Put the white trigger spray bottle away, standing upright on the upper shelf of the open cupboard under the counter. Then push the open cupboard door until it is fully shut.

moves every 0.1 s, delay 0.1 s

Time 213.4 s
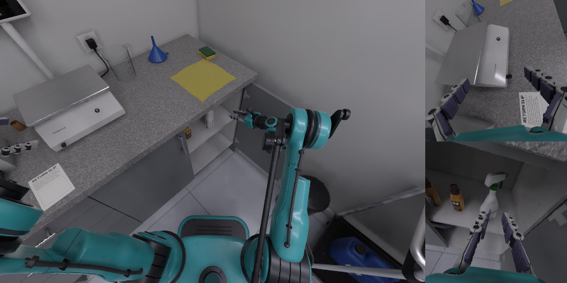C558 R536687417438542566572498570000e562587313 L350613330527564572583523449116e433554252

R554467473493501493500
R556467474493501493500
R557466476493501493500
R558465479493500493500
R558464481493499492500
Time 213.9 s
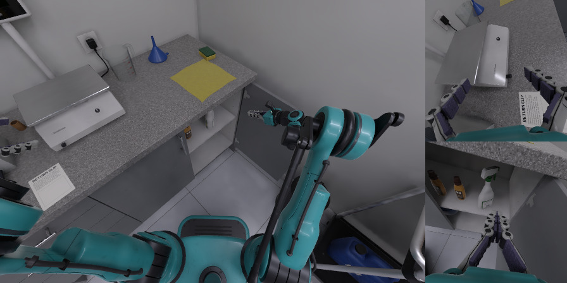C558 R560673406443555561572498569000e567573297 L350613330527564572583523449116e433554252

R558464483494499492500
R559464485494499493500
R560465488494499493500
R561466491493499494500
R562469496494499494500
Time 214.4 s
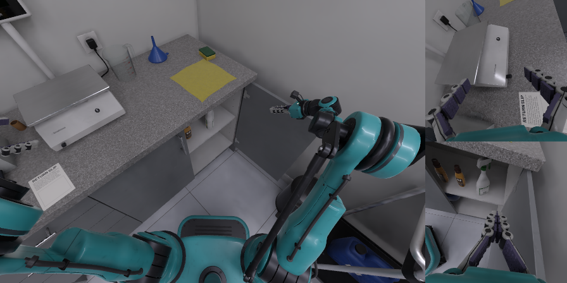C558 R582660401448566555571497570000e571567288 L350613330527564572583523449116e433554253

R564473500494500494500
R565479505495500495500
R565487509495501496500
R559498512496501497500
R551510514496500498500
